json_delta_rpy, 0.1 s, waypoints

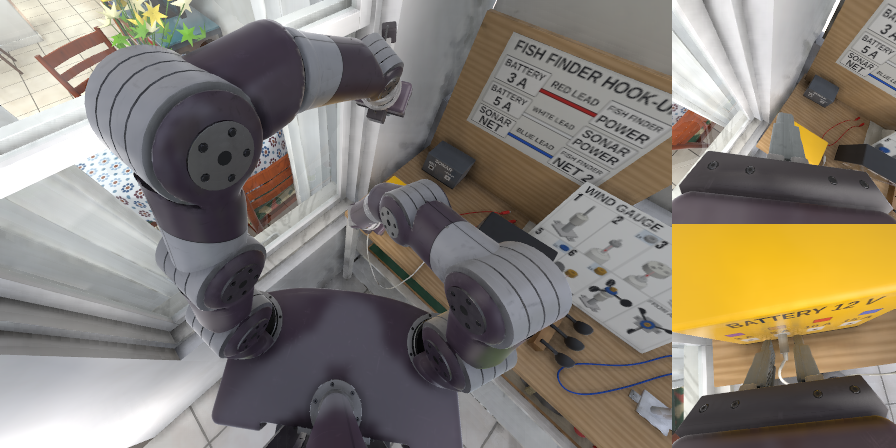R 455 -95 52, 43 -37 -82, -64 -76 0, 28. L 517 -44 444, 66 -20 -72, -28 -96 1, 0. Base. Camera 8 8 807, 49 6 -87, 12 -99 0

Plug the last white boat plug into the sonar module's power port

{"right": {"position": {"x": -1.3, "y": 0.9, "z": 6.0}, "rotation": {"roll": -0.1, "pitch": -0.2, "yaw": 0.0}}, "left": {"position": {"x": 0.0, "y": 0.5, "z": -0.6}, "rotation": {"roll": 0.2, "pitch": 0.2, "yaw": 0.4}}, "base": {"forward": -0.1, "left": 0.0, "turn_left": 0.0}}
